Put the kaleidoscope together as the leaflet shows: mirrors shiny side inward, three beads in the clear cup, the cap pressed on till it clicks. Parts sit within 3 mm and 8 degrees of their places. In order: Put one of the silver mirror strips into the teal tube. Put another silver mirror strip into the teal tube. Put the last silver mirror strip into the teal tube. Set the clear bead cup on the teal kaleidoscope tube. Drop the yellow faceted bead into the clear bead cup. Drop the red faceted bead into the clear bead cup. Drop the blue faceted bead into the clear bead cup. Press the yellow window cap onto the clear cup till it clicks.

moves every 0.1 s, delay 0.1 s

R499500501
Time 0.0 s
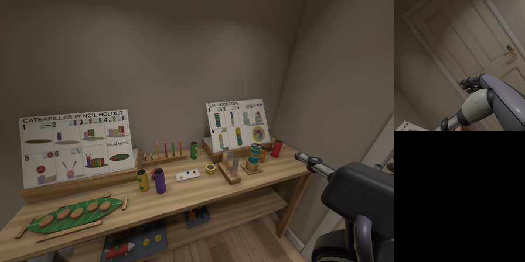C525 R546524284524499597597491476080t513490603i518589604m503590605r489590602e566525198 E554525

hold
Re501496501
R500501501e501492502
Re502487503
Re502483505
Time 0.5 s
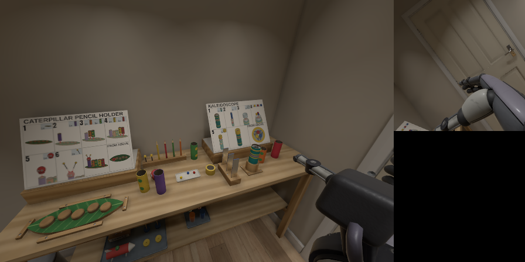C525 R546526284524499597597491476080t513490603i518589604m503590605r489590602e566526199 E554525

Re502480507
Re502478508
Re502477509
R499500500e502476510
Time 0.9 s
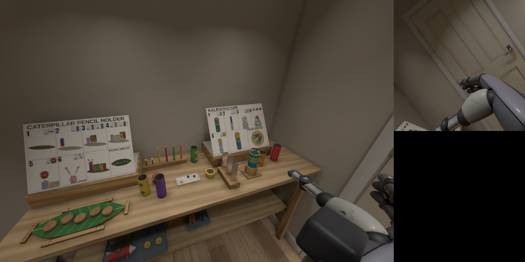C525 R546533284524499597597491476080t513490603i518589604m503590605r489590602e567527201 E554525

Re501477510
Re501479510
R500499501e501483509
Re501487507
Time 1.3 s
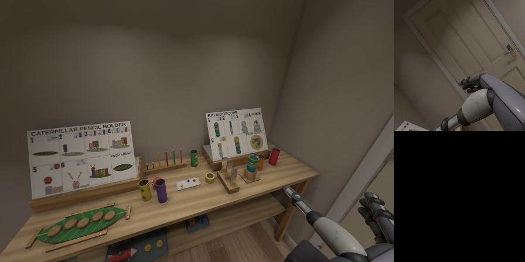C525 R546541284524499597597491476080t513490603i518589604m503590605r489590602e568527204 E554525

hold
hold
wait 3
Rr500495501
Ri501500500m501500500r500472498
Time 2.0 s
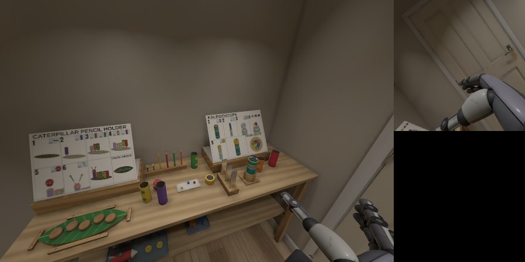C525 R546544284524499597597491476080t513490603i518589604m503590605r489590602e568527206 E554525

Ri502500500m502500500r501448478
Rr502454460
Rr501475458
Rr501494477
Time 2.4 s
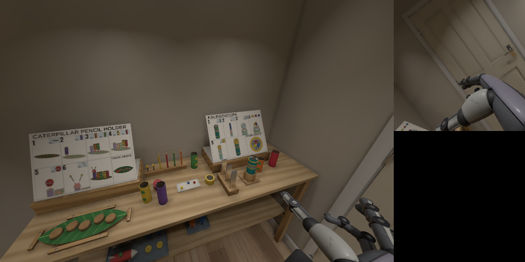C525 R546544284524499597597491476080t513490603i519589604m505590605r491539582e568527206 E554525

hold
Rr500500496
R503500502t500507501i500490501m500493500
R512502507498499500500t500512501i500485501m500488500e501499489
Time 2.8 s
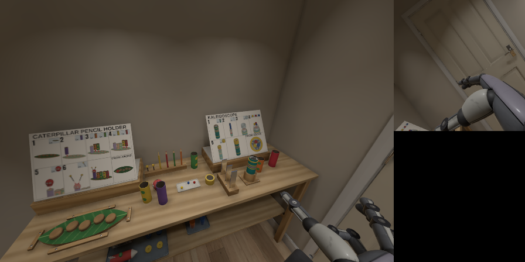C525 R546544284524499597597491476080t513489603i520589604m505590605r492534558e568527206 E554525

R525505512497497500500t500513501i500487500m500488500e507504481
R540509517494495499500t500512500i500489500m500488500
R551513517492493499500t500512500i500488500m500488500
R559519514489490499500t500513500i500488500m500488500
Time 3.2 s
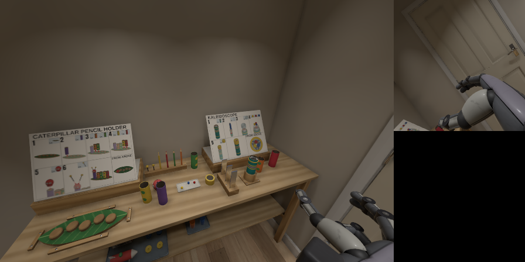C525 R553545287522502598597490479058t513503605i520573605m505576605r491534556e570528201 E554525

R562524508487488499500t500512500i500488500m500488500
R561528499485486498500t500511500m500488500
R557531491483485498500t500509500i500495500m500495500
R551533484483484498500t500503500i500496500m500495500
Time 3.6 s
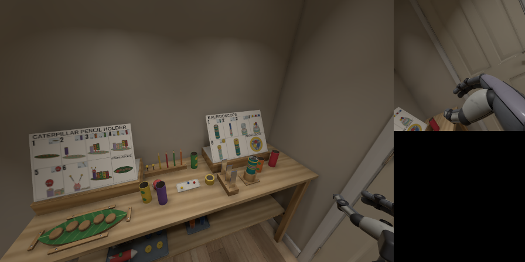C525 R572553291510515598599487492029t513518605i520558605m505561605r491534556e580541186 E554525

R545534479482484498500t500503500m500496500
R541535475482484498500t501507498i500496499m500495499r500500499
R538534473482484498500t500502500i500499500m500498500r501500500
R536535472482484498500i500501500r501500500
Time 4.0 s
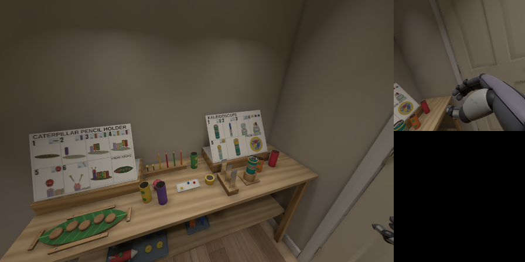C525 R588565284493535593598486513018t513524604i520554605m505555605r491534555e581555167 E554525

R535534472483484498500m500501500r500500501
R534534472483484498500r499500500
R534533473483484498500
R534534473483484497500
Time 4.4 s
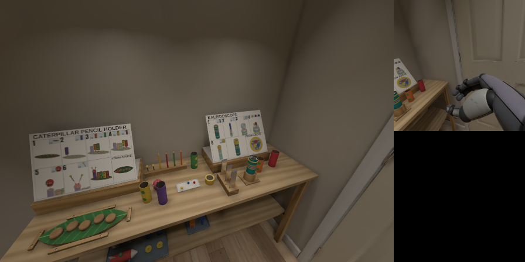C525 R599578274478553582594489533018t513524605i520555605m505555605r492534556e577564157 E554525

R533533474483484497500
R530531476484485498500
R525526479486487498500
R518519485489490499500
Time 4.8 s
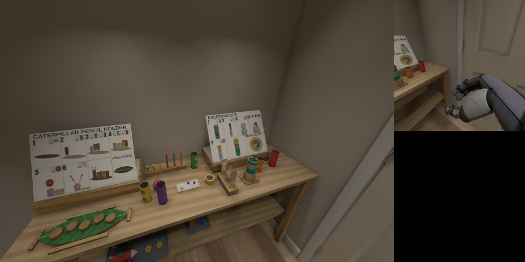C525 R611589265466568565586495550018t513524605i520555605m505555605r491534555e577568155 E554525

R512513490493493499500
hold
hold
hold
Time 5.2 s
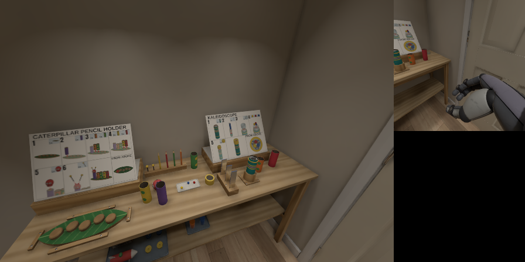C525 R616595260461574555581500558018t513524605i520555605m505555605r491534555e578568156 E554525

hold
hold
hold
hold
R498499501
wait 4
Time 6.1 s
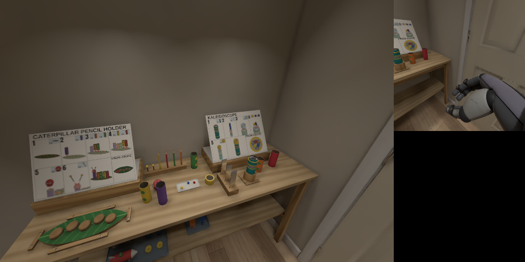C525 R615595260461574555581500558018t513524605i520555605m505555605r491534555e578568156 E554525

B501499504
B504497510
B508493519
B511490528
B514488536
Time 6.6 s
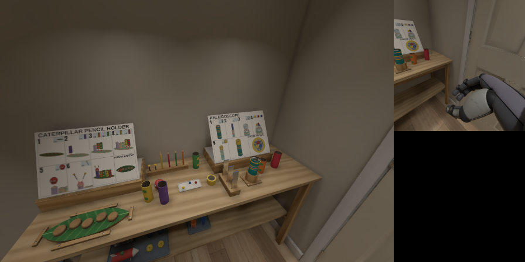C525 R616595260461574555581500558018t513524605i520555605m505555605r491534555e579568156 E554525

B518486544
B521484551
B523482558
B526480564
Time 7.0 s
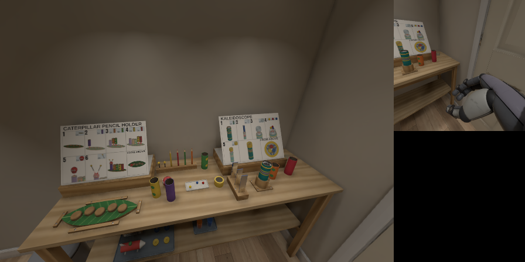C525 R616595260461574555581500558018t513524605i520555605m505555605r491534555e578568156 E554525

B528478570
B530477575
B532476579
B534475582
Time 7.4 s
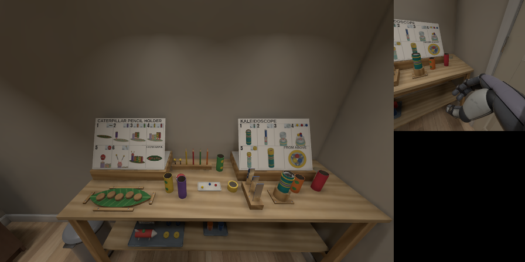C525 R616595260461574555581500558018t513524605i520555605m505555605r491534555e578568157 E554525

B535474584
B535474586
B535474587
B535474587
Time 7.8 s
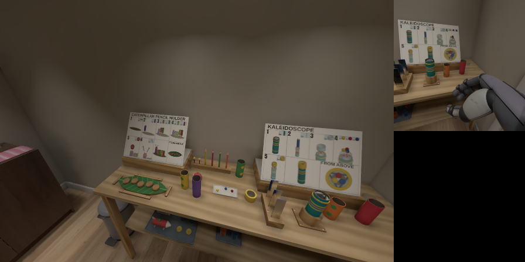C525 R615595260461574555581500558018t513524605i520555605m505555605r491534555e578568157 E554525

B535474585
B535474583
B533475581
B531476578
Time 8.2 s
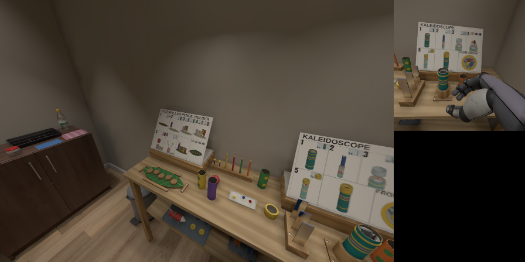C525 R615595260461574555581500558018t513524605i520555605m505555605r491534555e578568157 E554525

B529477573
B528479567
B525481562
B522483556
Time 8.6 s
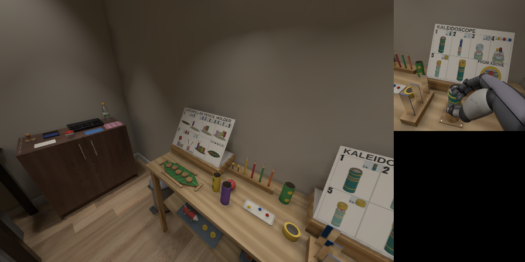C525 R615595260461574555581500558018t513524605i520555605m505555605r491534555e578568157 E554525

B519484549
B516487540
B513489533
B510492525
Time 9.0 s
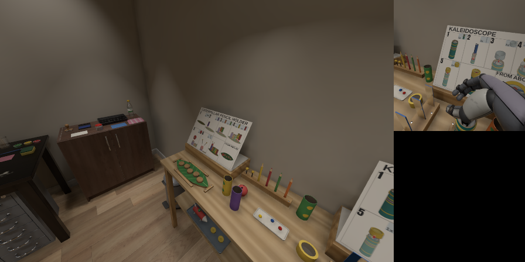C525 R615595260461574555581500558018t513524605i520555605m505555605r491534555e578568156 E554525

B507494516
B503498507
hold
hold
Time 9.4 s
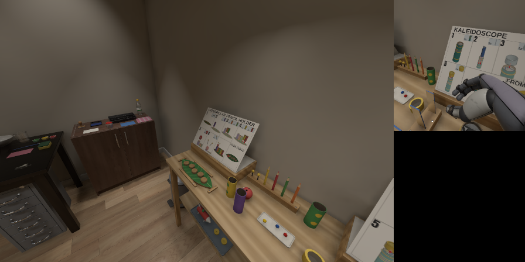C525 R615595260461574555581500558018t513524605i520555605m505555605r491534555e577568156 E554525

hold
hold
hold
E489502
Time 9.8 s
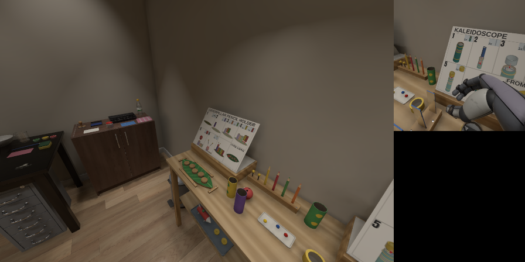C525 R615595260461574555581500558018t513524605i520555605m505555605r491534555e578568156 E554525

E465507
E433513
E400519
E372524
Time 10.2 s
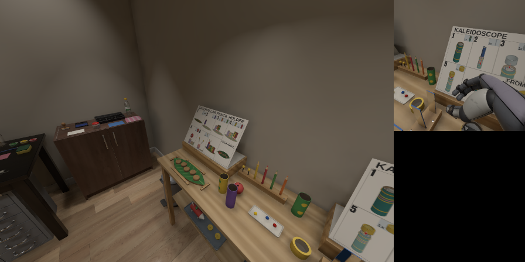C526 R611595273455574550574500567018t513524605i520555605m505555605r491534555e585568166 E547527

E353528
E345530
E348529
E363527
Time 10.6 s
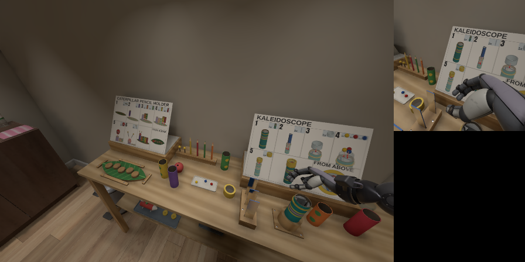C533 R570592328435574518527500596018t513524605i520555605m505555605r491534555e606565223 E515533

E388522
E421516
hold
hold
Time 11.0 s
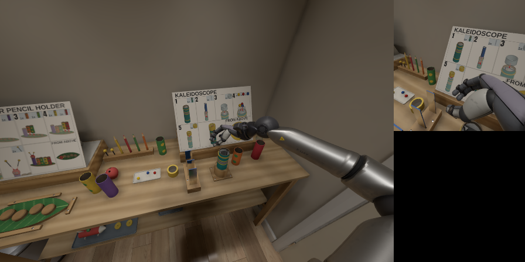C539 R512590352435574484476500597018t513524605i520555605m505555605r491534555e594563279 E485539

hold
hold
hold
hold
hold
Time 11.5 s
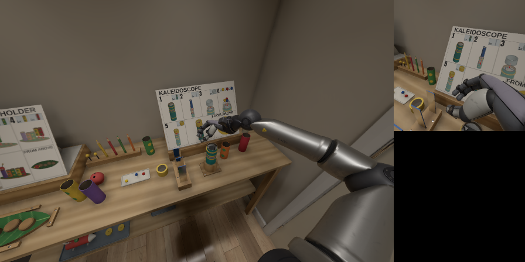C539 R504590352436574479469500595018t513524605i520555605m505555605r491534555e591563285 E481539

R493504496
R486510492
R477518486500501500500
R470524482500502501500
R466527479
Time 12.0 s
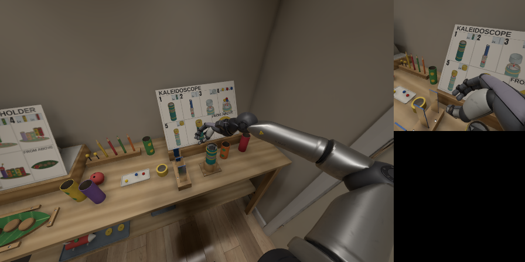C539 R500593351436574479469500595018t513524605i520555605m505555605r491534555e590563286 E481539

R465527480
R468524483500501501500
R471521487
R477517490
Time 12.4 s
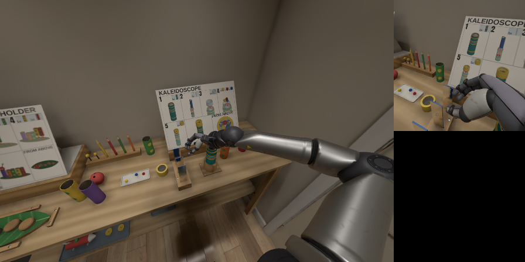C539 R489602345435574480471500596018t513524605i520555605m505555605r491534555e586559290 E481539

R482515493
R488513495
R491512497
R494508498
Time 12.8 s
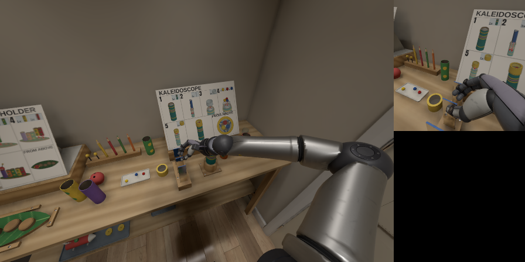C539 R483607342435573481471500596018t513524605i520555605m505555605r491534555e582556294 E481539

hold
hold
Rt500505500i500496500m500496500
Rt500506500i500495500
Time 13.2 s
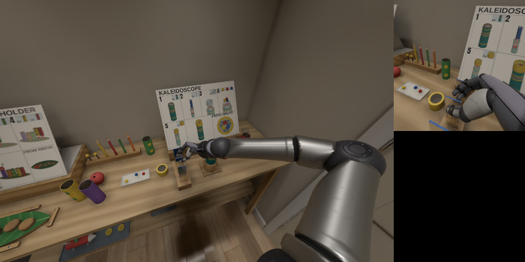C539 R481610342435573481471500596018t513524605i520555605m505555605r491534555e581557295 E481539

Rt500506500i500495500m500495500
Rt500505500i500495500m500495500
Rt500505500i500495500m500495500
Rt500505500i500495500m500495500
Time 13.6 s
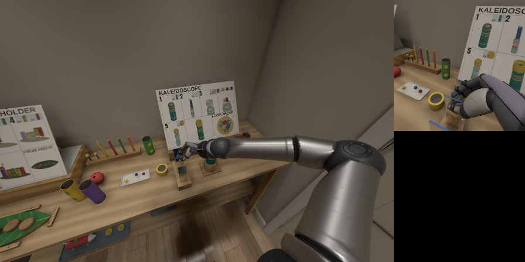C539 R481610342435573481471500596006t513530605i520549605m505549605r491534555e581557295 E481539

Rt500505500i500494500m500495500
Rt500502500i500497500m500499500
Rt500506497i499498498m500498498
Rt501511495i499496497m500497497r500500497
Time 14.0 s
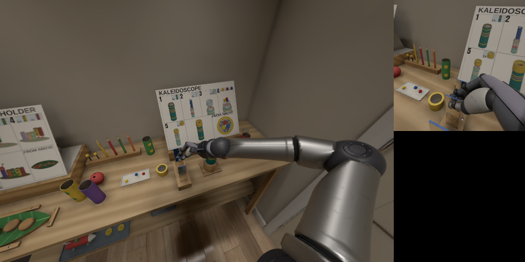C539 R481609342435573481471500596000t513533606i520545606m505545606r491534555e581557295 E481539

Rt501513494i499496497m500496497
Rt501512496
Rt501510496i498494498m499495498r500500498
R499494499r500500498
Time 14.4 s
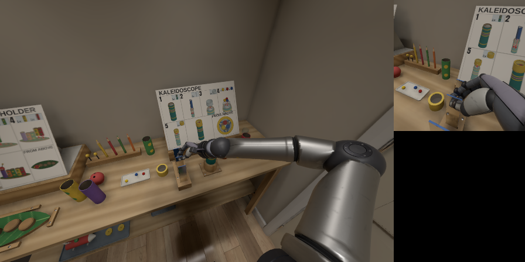C539 R481610342435573481471500596000t513535604i520545605m506546605r491534553e581557295 E481539

R499485499r500500498
R500473499
R501463499r500501498
R505456501
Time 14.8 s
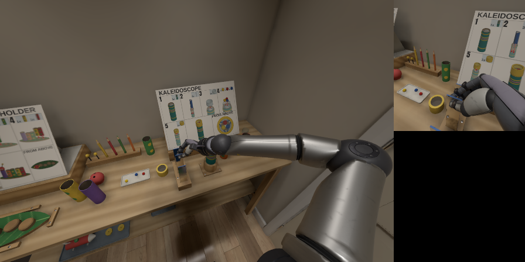C539 R481604342435573481471500596000t513534604i519545605m505545605r491534550e581555294 E481539

R511451504
R518447507r500501498
R524444509501501500500
R529443510
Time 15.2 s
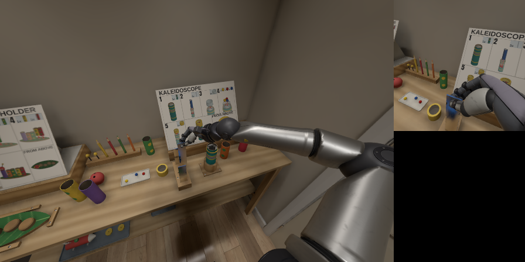C539 R486588344435573481471500596000t513534604i519545605m505545605r491535548e584553290 E481539

R533444511502501500500
R540452514
R547466517502501500500
R550481518
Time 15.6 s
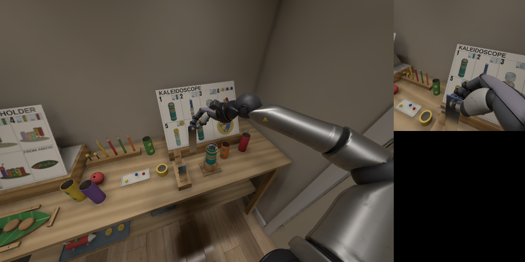C539 R498571348434573483473498596000t513534604i519545605m505545605r491536547e588555285 E481539

R547492517501501500500
R539498514
R529501511501501500500
R518501507
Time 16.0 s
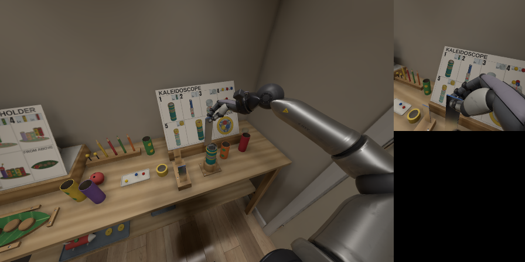C539 R513568353434573485474497596000t513534604i519545605m505545605r491536547e592561282 E481539

R509501503
R503500501
hold
hold
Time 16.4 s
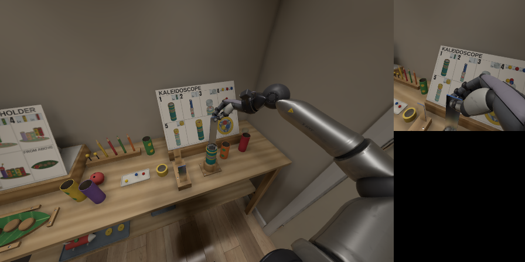C539 R517568355434573485474496597000t513534604i519545605m505545605r491536547e593563281 E481539

hold
R499501499
R498503499501501500500
R498505499502501500500
R498506499502502500500
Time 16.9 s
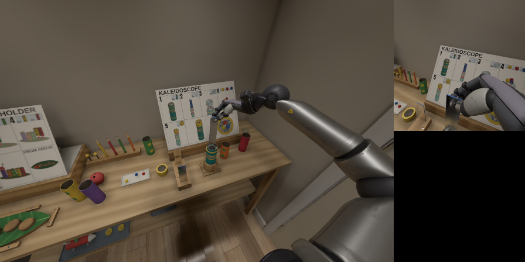C539 R516569355434574486475495597000t513534604i519545605m505545605r491536547e593563281 E481539

R498507499502502500500
R499507499
R499507499
R499506500
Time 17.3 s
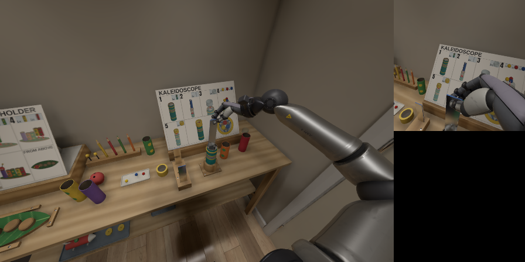C539 R516571355433574489476493597000t513534604i519545605m505545605r491536547e594565280 E481539

R498504502
R497503504
R497501506
R497501506
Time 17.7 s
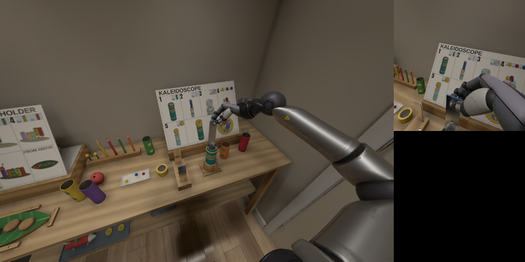C539 R516573356433574489477493597000t513534604i519545605m505545605r491536547e594565280 E481539

R497500507
R497501506
R497502504
R498504501
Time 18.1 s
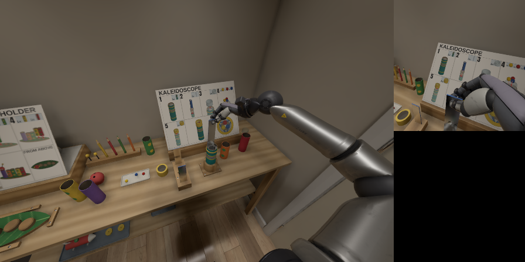C539 R515573358433574489476493597000t513535604i519545605m505545605r491536547e593563282 E481539

R500506498
R500506497
R500506496
R500506496
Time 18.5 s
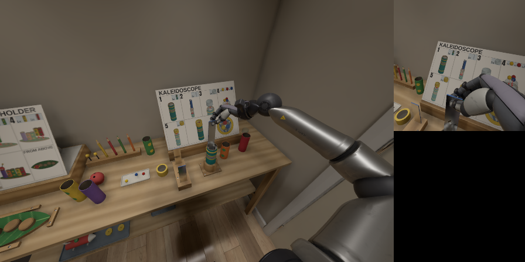C539 R515575358433574489477493597000t513535604i519545605m505545605r491536547e593564282 E481539

R500506496
R500505497
R500503498
hold
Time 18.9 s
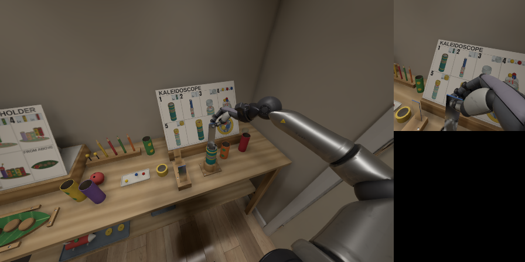C539 R515577357433574489477493597000t513535604i519545605m505545605r491536547e594566281 E481539

R499500499
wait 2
R499508499
R500518498
R500530498
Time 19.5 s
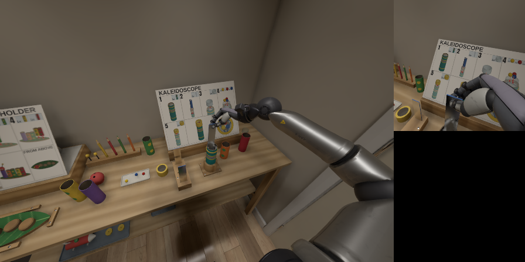C539 R516578357433574489477493597000t513535604i519545605m505545605r491536547e594566281 E481539

R500538499500500501500t501509497
R499541499
R499541499
R499535499
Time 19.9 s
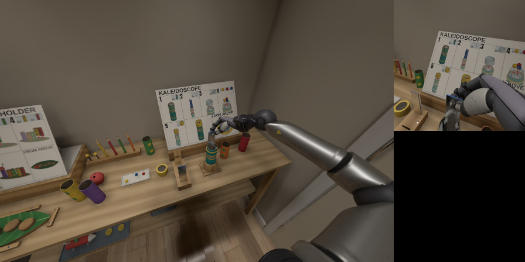C539 R516589356433573489476493597000t513534604i519545605m505545605r491536547e596570279 E481539

R499527499
R499516499
hold
hold
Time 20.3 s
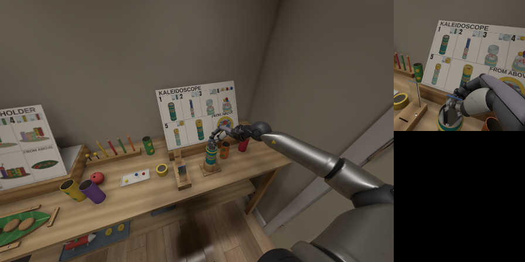C539 R516599356433573489477493597000t513534604i519545605m505545605r491536547e596573279 E481539

hold
hold
Rt500505499i500497499m500498499
Rt500499500i500499500m500499500
Rt500499500i500502500m500502500
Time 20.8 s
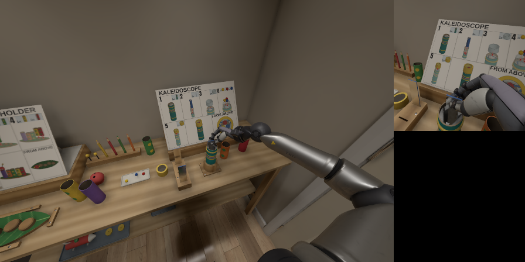C539 R516600356433573489477493597000t512534605i520545605m505545605r491536547e596573279 E481539

Rt500498500i500503500m500503500
Rt500497500i500504500m500504500
Rt500495500i500506500m500505500r500499502
Rt500495500r500499504
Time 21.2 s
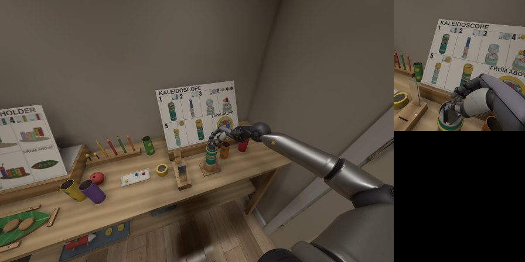C539 R516600356433573489477493597005t512531605i520549606m505549605r491536547e596573279 E481539

Rr500499505
Rr500499505
Rm500501500r500499504
R498495500
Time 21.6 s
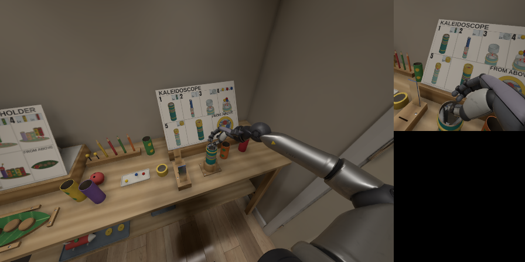C539 R516600356433573489477493597013t512527605i520553605m505552605r491534553e596573279 E481539

R496487500
R486485501500499499500t500497500i500502500m500502500
R470490501498498499500
R455498502497497500500
